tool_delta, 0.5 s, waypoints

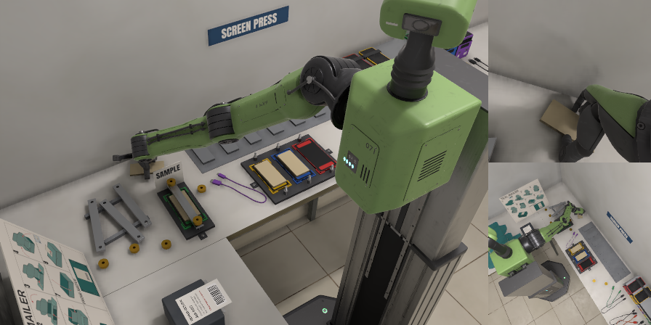R -325 1129 1119, -2 100 1, -13 -1 99, 30, tips 14 16 109, 16 77 110, 6 45 63, -11 43 56. Base. Camera 1128, 0 70 71, 100 1 0

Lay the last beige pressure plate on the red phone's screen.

R499501494500496501485t501504500i501497499m500500499r500500500 B500500500
